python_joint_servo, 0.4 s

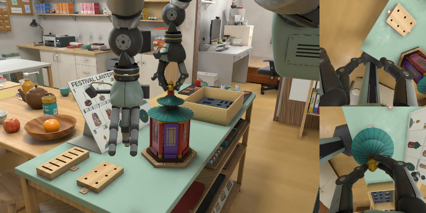R joints 131 3 -133 113 -39 24 -158, 446 -18 1077, -1 0 -100, 99 -12 -1, 22, tips 0 -20 145, 23 13 147, 0 20 146, -23 99 133. L joints 116 57 -128 126 -70 2 -88, 419 301 1021, 0 1 -100, 47 -88 -1, 33, tips 0 26 144, 23 -103 129, 0 -24 147, -23 -103 129. Torso joints 841. Base. Camera 78 792 1310, 43 -84 -33, -89 -46 1
right.servo_j([2.282, 0.052, -2.313, 1.975, -0.689, 0.426, -2.751])
right.gripper.move(0.022)
right.move_thumb(0.000, -0.020, 0.145)
right.move_index(0.023, 0.013, 0.147)
right.move_middle(0.000, 0.020, 0.146)
right.move_ring(-0.023, 0.099, 0.133)
left.servo_j([2.033, 1.003, -2.239, 2.193, -1.218, 0.036, -1.539])
left.gripper.move(0.033)
left.move_thumb(0.000, 0.026, 0.144)
left.move_index(0.023, -0.103, 0.129)
left.move_middle(0.000, -0.024, 0.147)
left.move_ring(-0.023, -0.103, 0.129)
torso.move(0.841)
base.move(0.000, 0.000, 0.000)

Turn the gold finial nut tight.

right.servo_j([2.265, 0.064, -2.293, 1.974, -0.718, 0.418, -2.610])
right.gripper.move(0.006)
right.move_thumb(0.000, -0.009, 0.141)
right.move_index(0.023, 0.005, 0.143)
right.move_middle(0.000, 0.011, 0.143)
right.move_ring(-0.023, 0.090, 0.139)
left.move_thumb(0.000, 0.026, 0.145)
left.move_middle(0.000, -0.025, 0.146)
left.move_ring(-0.023, -0.102, 0.129)
